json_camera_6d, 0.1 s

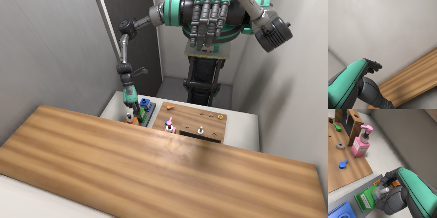R -153 -11 929, 7 61 79, 20 77 -61, 29, tips 14 25 124, 24 69 125, 6 68 125, -9 40 59, -21 39 53. L 88 -172 420, -7 91 40, 28 -36 89, 96, tips 15 12 123, 21 -106 124, 4 -106 125, -13 -107 122, -28 -104 102. Base. Camera 855, -8 -62 -78
{"right": {"position": [-0.153, -0.011, 0.929], "rotation": [0.977, -0.203, 0.065, 0.199, 0.768, -0.609], "gripper": 0.029, "thumb": [0.014, 0.025, 0.124], "index": [0.024, 0.069, 0.125], "middle": [0.006, 0.068, 0.125], "ring": [-0.009, 0.040, 0.059], "little": [-0.021, 0.039, 0.053]}, "left": {"position": [0.088, -0.172, 0.420], "rotation": [-0.957, -0.176, 0.230, 0.280, -0.363, 0.888], "gripper": 0.096, "thumb": [0.015, 0.012, 0.123], "index": [0.021, -0.106, 0.124], "middle": [0.004, -0.106, 0.125], "ring": [-0.013, -0.107, 0.122], "little": [-0.028, -0.104, 0.102]}, "base": [0.000, 0.000, 0.000]}

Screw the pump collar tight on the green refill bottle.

{"right": {"position": [-0.152, -0.010, 0.932], "rotation": [0.965, 0.152, -0.212, -0.249, 0.780, -0.575], "gripper": 0.014, "thumb": [0.016, 0.037, 0.121], "index": [0.023, 0.063, 0.124], "middle": [0.006, 0.063, 0.124], "ring": [-0.009, 0.041, 0.057], "little": [-0.021, 0.040, 0.052]}, "left": {"position": [0.088, -0.171, 0.420], "rotation": [-0.957, -0.176, 0.230, 0.280, -0.363, 0.888], "gripper": 0.096, "thumb": [0.015, 0.012, 0.123], "index": [0.021, -0.106, 0.124], "middle": [0.004, -0.106, 0.125], "ring": [-0.013, -0.107, 0.122], "little": [-0.028, -0.104, 0.102]}, "base": [0.000, 0.000, 0.000]}
